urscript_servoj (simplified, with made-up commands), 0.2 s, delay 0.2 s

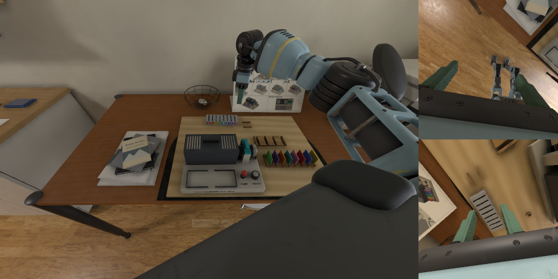R joints 117 39 -84 54 -93 98 -34, 636 -393 186, -2 -1 -100, -75 66 1, 47. L joints 150 58 -86 107 -60 115 -123, 398 303 401, 0 0 -100, 0 -100 0, 110. Torso joints 419. Base. Head -24 47. Camera 180 -33 521, 62 -28 -73, -41 -91 0
right: servoj([2.0499, 0.6857, -1.4693, 0.9440, -1.6238, 1.7056, -0.5940])
right: rq_move(147)
left: servoj([2.6155, 1.0043, -1.4945, 1.8662, -1.0542, 2.0112, -2.1471])
left: rq_move(0)
set_torso([0.419])
set_base([0.000, 0.000, 0.0000])
set_head([-0.4232, 0.8244])

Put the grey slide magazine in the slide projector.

right: servoj([2.0521, 0.6513, -1.4734, 0.8655, -1.6355, 1.6937, -0.7003])
left: servoj([2.6148, 1.0047, -1.4947, 1.8656, -1.0542, 2.0110, -2.1479])
set_base([0.000, 0.000, -0.0005])
